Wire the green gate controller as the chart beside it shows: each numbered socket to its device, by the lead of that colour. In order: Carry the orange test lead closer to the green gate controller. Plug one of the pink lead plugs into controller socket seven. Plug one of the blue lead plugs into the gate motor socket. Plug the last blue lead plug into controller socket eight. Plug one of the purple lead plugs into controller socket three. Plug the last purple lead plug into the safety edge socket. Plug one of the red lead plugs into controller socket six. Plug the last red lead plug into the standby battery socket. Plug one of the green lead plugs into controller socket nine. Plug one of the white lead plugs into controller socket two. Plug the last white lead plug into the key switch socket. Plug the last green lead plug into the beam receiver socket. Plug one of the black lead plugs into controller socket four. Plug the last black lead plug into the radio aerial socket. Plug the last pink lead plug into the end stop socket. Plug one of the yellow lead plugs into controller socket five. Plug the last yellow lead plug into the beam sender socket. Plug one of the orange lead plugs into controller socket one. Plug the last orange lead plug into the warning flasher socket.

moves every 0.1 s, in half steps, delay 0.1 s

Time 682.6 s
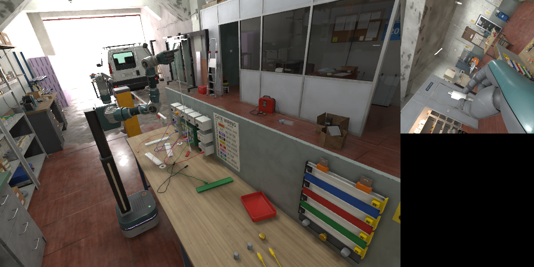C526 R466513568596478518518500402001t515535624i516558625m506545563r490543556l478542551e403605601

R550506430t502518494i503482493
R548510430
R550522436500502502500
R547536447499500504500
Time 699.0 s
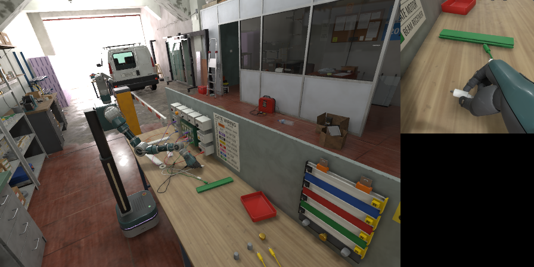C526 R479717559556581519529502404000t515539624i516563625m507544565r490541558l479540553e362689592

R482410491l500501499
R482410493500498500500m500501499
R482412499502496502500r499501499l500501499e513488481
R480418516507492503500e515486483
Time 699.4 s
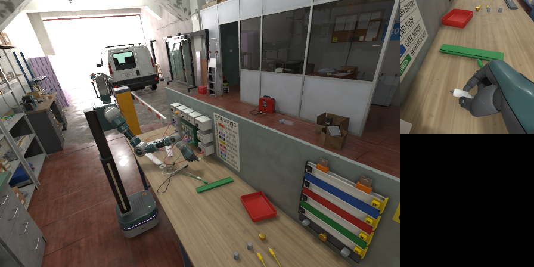C526 R476699557556581519529502404000t515539624i516564625m507545563r490541557l478541551e363688590

R478428538511486504500t501510497i501491498r500501499
R479436555513480506500t501508497i501492498
R479442563516476507500t501510497i501490497r500501500
R491450563516478507500t502512496i502487496
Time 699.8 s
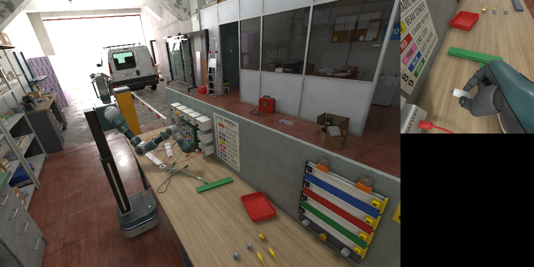C526 R471684564551581529537510408000t515539624i515564625m507545563r490542556l478542551e366686589

R509460563513482506500t502514495i502486495
R526476556509486504500t502512496i502488497
R534492541t501508497i501492498
R526500522502498500500
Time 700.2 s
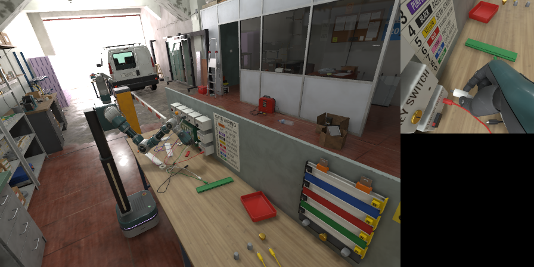C526 R473676577543580543549520415000t515539624i516563625m507545562r490543556l478542551e372682592

R512500508
hold
hold
hold
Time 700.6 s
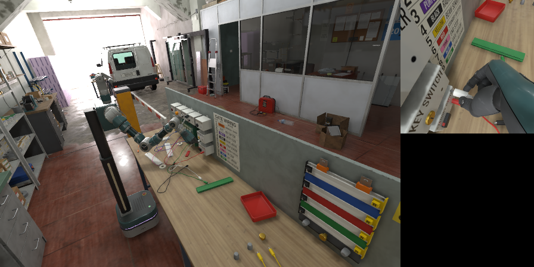C526 R477676580542579544549520415000t515539624i515564625m507545562r490543556l478542551e375680593

hold
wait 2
R496500501
hold
R496498501
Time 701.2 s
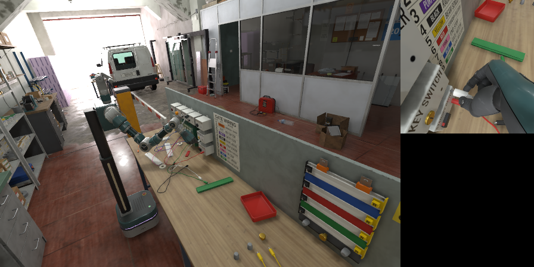C526 R477676580542579544549520415000t515539624i515564625m507545562r490543556l478542551e375680593

hold
R498496502t501508498
R501494508498504502500t501507498i501493498
R507492515497508505500m500500501
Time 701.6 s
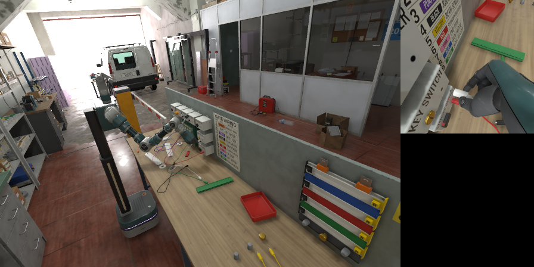C526 R477676580542579544549520415000t515539624i515564625m507545562r490543556l478542551e375680593

R509494515497506505500l501500501
R510496510t501506498i501494498r500500501
R507498505m500500501l501499501
R505498505
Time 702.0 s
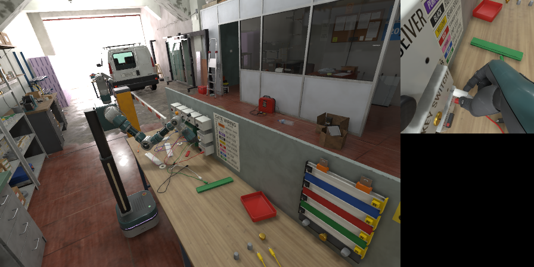C526 R479675583542581541546520413001t516539624i516564625m507545563r490543557l478542551e377678595

R503496506
R503496506m500500501
R503498504l500500501
hold
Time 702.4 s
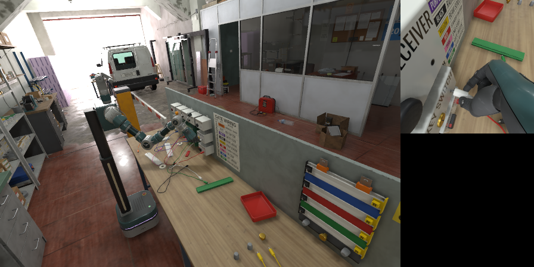C526 R480675583542581541546520413001t515539624i516564625m507545564r490543557l479541552e378677595

R501498504t502507498i501492498
R501498504t502508498i501491498m500500499l500500499
R501498504t502510497i501490497r500500499
R501498504t503511496i502489497
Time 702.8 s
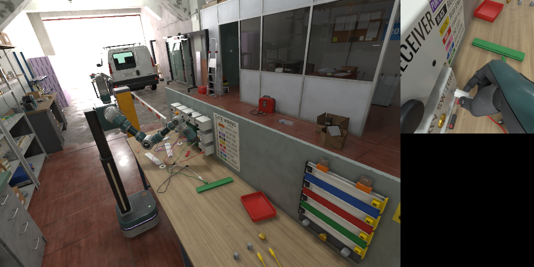C526 R481675583542581541546520413000t515539624i515563625m507545564r490543557l478541552e379677596

Rt503512496i502488497l500501499
Rt503513495i502487496m500501499
Rt503512496
hold
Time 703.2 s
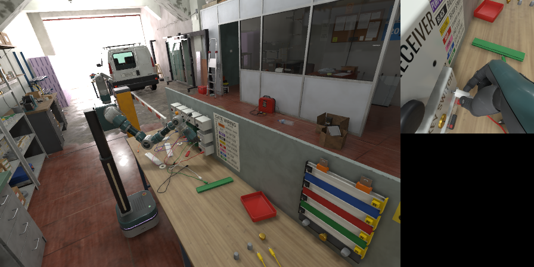C526 R481675583542581541546520413000t514540624i515563625m507545563r490543556l478542551e379676596

R500498502502500500500t504513495i502486495
R503498504511502502500t504514495i502485495
R505500503519502505500
R505500505517500505500
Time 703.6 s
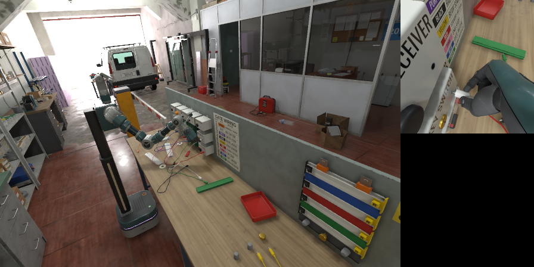C526 R481675583541580544544525414000t514540624i515563625m507546563r490543556l478542551e379676596

hold
hold
Rt501510496i501493497r500500499
Rt499495502i499506502m499498512r500497510l501497509
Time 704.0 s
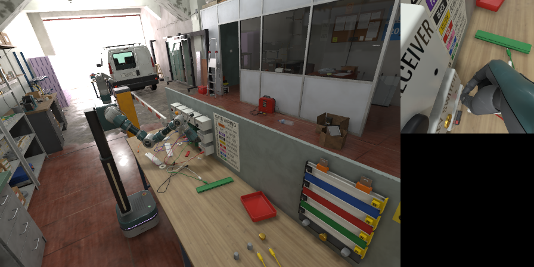C526 R483675585539578549544530416000t516546622i516556623m507545563r490543556l478542551e381674597

Rt499498502i499503502
hold
R498498500t500500501i500498501
Ri500497500
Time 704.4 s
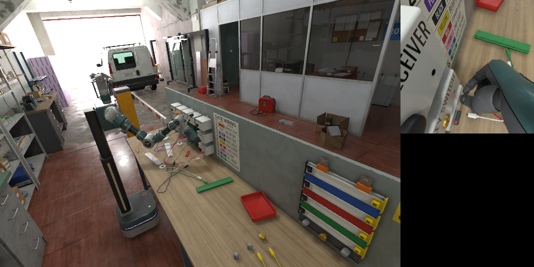C526 R482675584539578549544530416000t515543624i516560625m506543574r490540566l479539560e381674597

R489498498t500490500i500501500
R468498492t500484500i499508500
R447504485498500498500t500483500i499511500
R435522487489498496500
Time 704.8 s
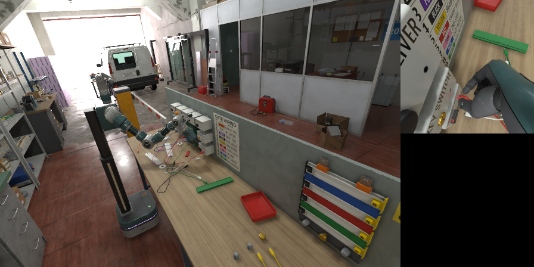C526 R479675583540578548544530415005t515532625i515562625m506544575r490540566l479539560e380676596

R436542495481494493500
R454560506474492490500
R470568515470492489500
R480572522469490487500
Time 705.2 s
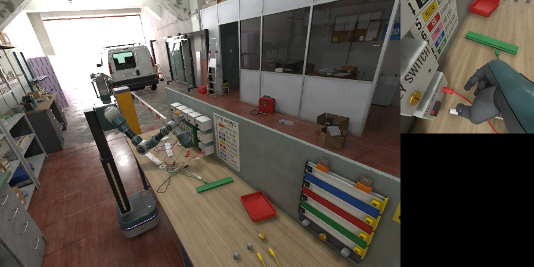C526 R468685582542582538549515414016t515525625i515568625m506544575r490540566l479539560e366686594

R480570522469490487500
R479570520469492487500
R479566520471492487500
R483554517476494490500e450518495
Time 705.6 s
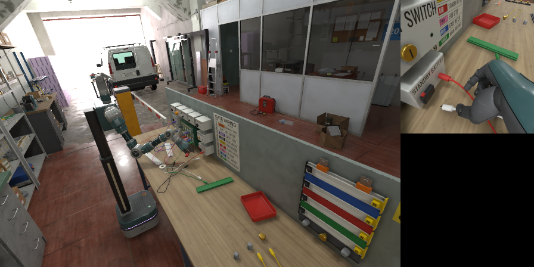C526 R464700586548585522555491417016t515525625i515568625m506544575r490540566l479539560e352695595

R488536512482496493500
R493518505
hold
R498498500
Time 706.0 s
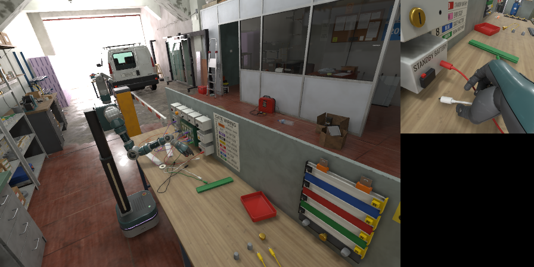C526 R463707587551585515556480420016t515525625i515568625m506544575r490540566l479539560e344697594

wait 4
R498496500
hold
hold
R498498500
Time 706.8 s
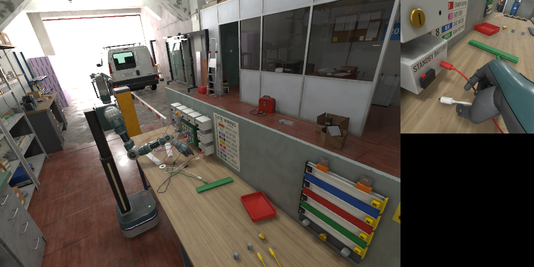C526 R463707587551585515556480420016t515525625i515568625m506544575r490540566l479539560e344697594

Rt500502500
R502504502498500502500t500503500i500499500
R509510506497498509500t501508498i501494499m500500498r500501499l500500499
R516518509496498513500t500502500i500498500m500500499r500501500l501500500
R523522512495500517500t500504499i500497499
R524526512493500519500t499497501i499502501m500500501
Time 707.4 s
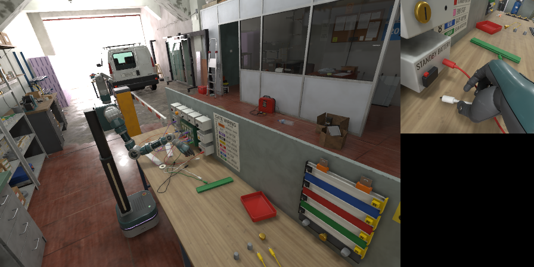C526 R465709588546588514558482420009t516530624i516565625m506544573r490540566l479539559e347696595

R524526510495498517500t500501500i500499500
R521530504496498511500t501507498i501493498m500500498r500500498l500500498
R516532501t500499500i500499500m500500501r500499500l499500500
R510530498i499502501m500500501
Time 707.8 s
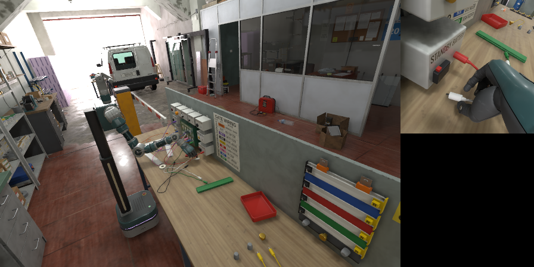C526 R470716590535593511560486421007t515531624i516564625m506543573r490541566l479539559e356693597

R506524499r500500501l500500501
R502512502
hold
hold
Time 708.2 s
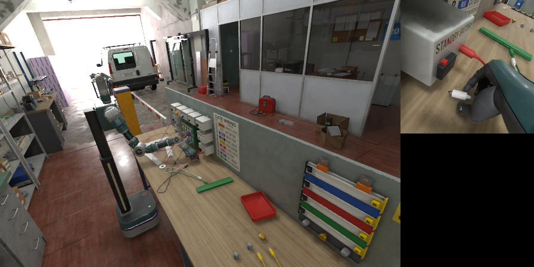C526 R472721589535593510560486422011t515528624i515566626m506543574r490540566l479539560e357693598

R500500498512494500500
R504502497524488500500
R503500495
R500498498508496499500
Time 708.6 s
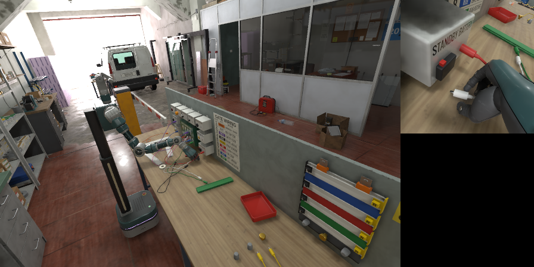C526 R473722590534592519564492423011t515528624i515566626m506543574r490540566l479539560e357692596

hold
hold
R496500499506498497500
R495502497511494494500t500503500i500496500
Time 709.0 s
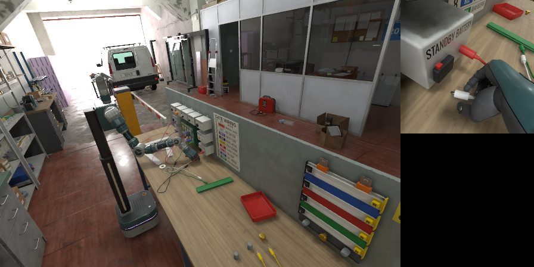C526 R473721590534591523565495424011t515528624i515566626m506543574r490540566l479539560e357692595

R497502494509494496500t500505500i501494500
Ri501494500
R498498500t500504500i501494500
Rt500504500i500494500
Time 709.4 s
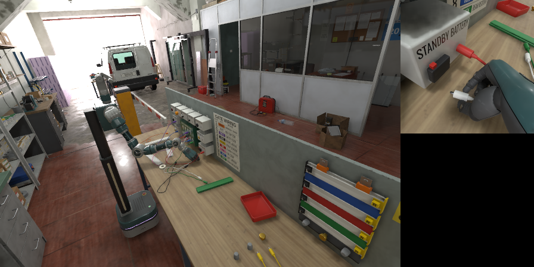C526 R473722589536589529567497426005t515532624i516561626m506543574r490540566l479539560e356693593

Rt500502500i500496499
Rt500508498i501490497m500500498r500500498l500500499
Rt501513496i502486495m500500497r500500497l501500497
Rt501514496i502486495m500500497
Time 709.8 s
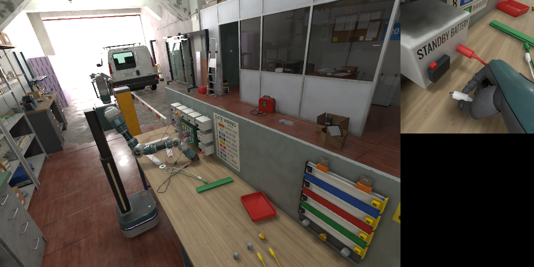C526 R473722589536589529567497426003t515533625i516558626m506543574r490540566l479539560e355693593

Rm500500497r500500497l501500497
Rm500500497r500500497l500500497
Rm500500497r500500497
Rm500500497r500500497l500500498
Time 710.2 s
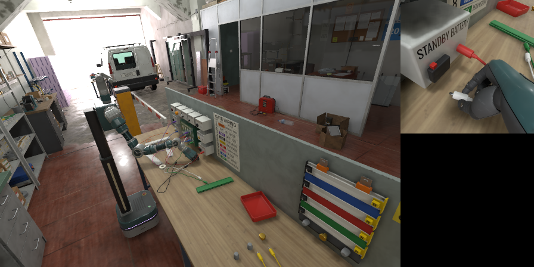C526 R473722589536589529567497426002t515533625i516558626m506544570r490540562l479539556e355693593

Rm500500497r500500497l500501498
hold
Rm500500497r500501498l500501498
R498500502
hold
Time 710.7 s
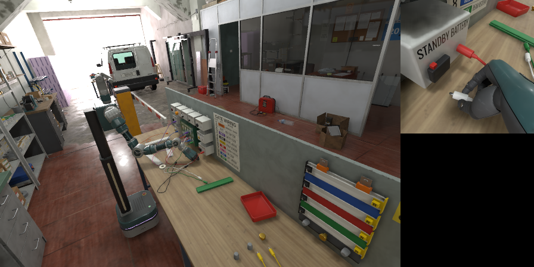C526 R473722589536589529567497426002t515533625i516558626m506544566r491540558l479540553e355693593

Rm500501498r499501499l500501499
hold
hold
R485492509t502519494i503481493r500502499
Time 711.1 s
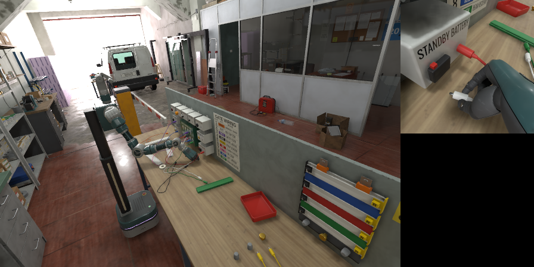C526 R473722589536589529567497426002t515533625i516558626m506545563r490541557l478541551e356693593

R470482515502502498500t502521492i504479491
R457470520507510495500t502522492
R449462521511518492500i504478491
R447458522515522491500e461516519
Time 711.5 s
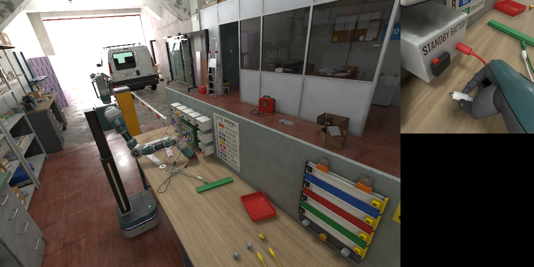C526 R468719592538588530565498424002t515534625i516557626m506545563r490543556l478541551e351695595

R449458521515522491500e464512500
R458466516513518494500e471508495
R470474512509514494500e481506493
R485484507e493502493
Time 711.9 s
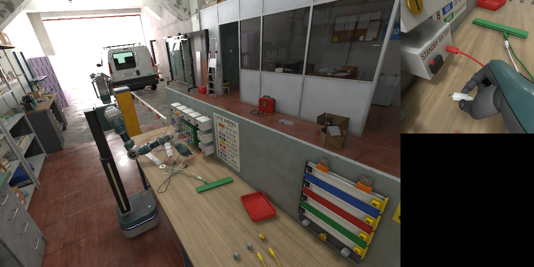C526 R459711596548582532553502415002t513534624i517557626m506545563r490543556l478541551e342698597

R492494503e499500494
hold
hold
R490476500504500497500
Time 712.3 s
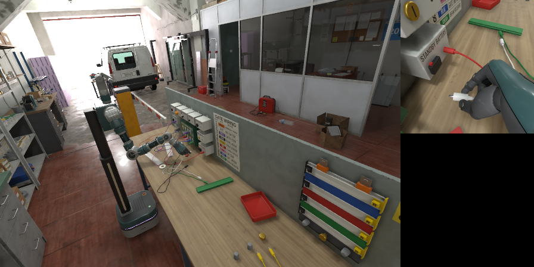C526 R457709597550581532550503414001t513534624i517557626m506545563r490543556l478541551e341698596

R479450498507502495500t505521492
R469424495511502492500e494500491
R461410499515502491500e496498478
R457402508515504491500e501496473
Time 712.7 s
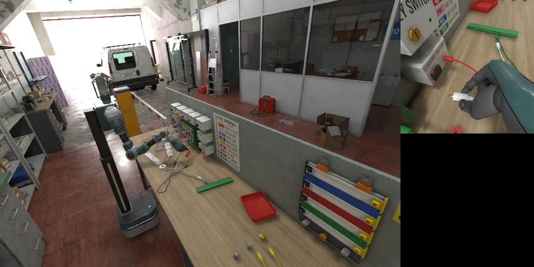C526 R453698596553577536549506413001t513534624i517557626m506545563r490543556l478541551e340699596

R453406523513504494500e508496488
R453414545511504496500e517498513
R454424563510502498500e524498532
R457432575508502501500e532494529
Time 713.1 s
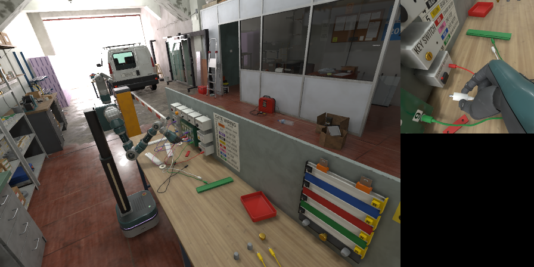C526 R444679602558571541547512413001t513534624i517557626m506545563r490543556l478541551e341698594

R458438581509502503500e538490518
R456450585507502505500e539488524
R455464591505500507500e534492541
R456492597502498510500t506521493e517496550
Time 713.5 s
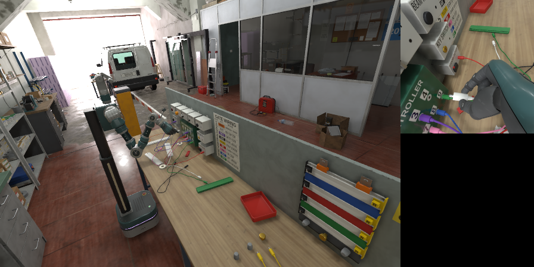C526 R435667619557570544545518413001t513534624i517557626m506545563r490543556l478541551e348696600

R462520596496494513500e500502547
R475548588493492516500e486506535
R491562575493490516500e484506525
R518562556494492511500e495502515
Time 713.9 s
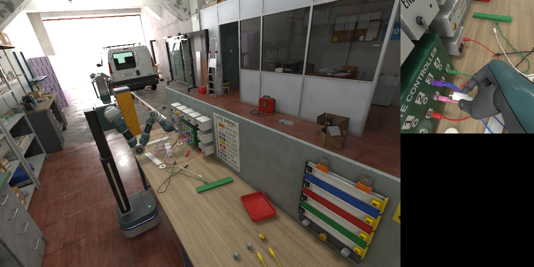C526 R428674638548576544547520414002t514534625i517557626m506545563r490543556l478541551e349696609

R542552539497494509500
R546530528499496504500
R534512520
R514502512
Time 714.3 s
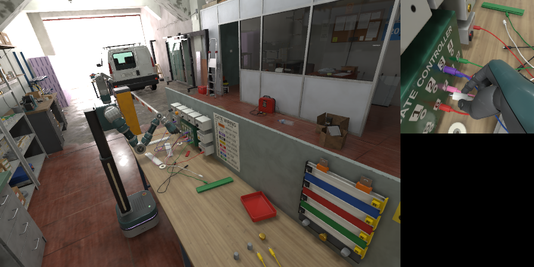C526 R436683646542579544549520415002t515534625i517557626m506545563r490543556l478541551e350696613

R503498504
hold
hold
R501498504498508502500
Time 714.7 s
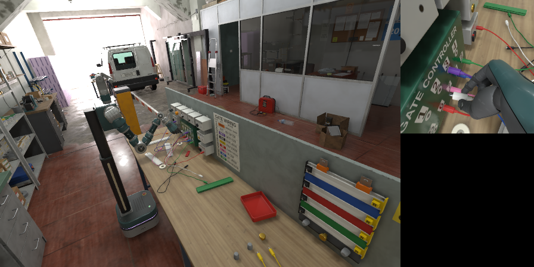C526 R437683647543579544549520415002t515534625i517557626m506545563r490543556l478541551e351695614

R508498509497516505500
R515496514495518507500
R519498515495516507500
R512496510
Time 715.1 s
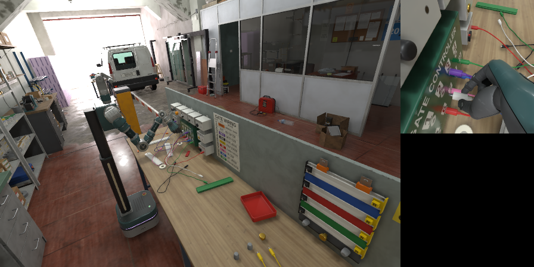C526 R440683648544582538540520410002t515534625i517557626m506545563r490543556l478541551e354694618

hold
R496498501
hold
hold
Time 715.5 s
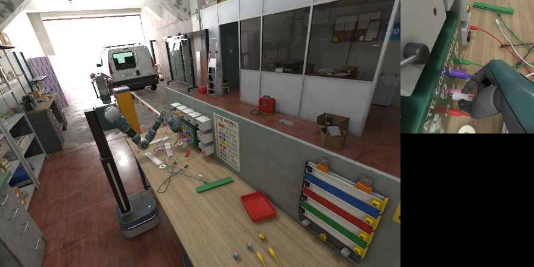C526 R441683649544582536537520409002t515534625i517557626m506545563r490543556l478541551e356692621

R501498504500502500500
R503498504500504500500
R503498506t504521492i502480491
R503498506
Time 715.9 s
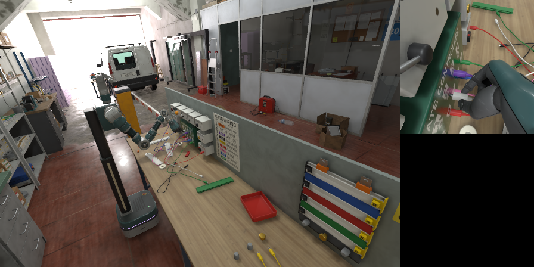C526 R442683649544583535536520409002t515534625i517557626m506545563r490543556l478541551e357692621

hold
R500500502
R501500504
hold
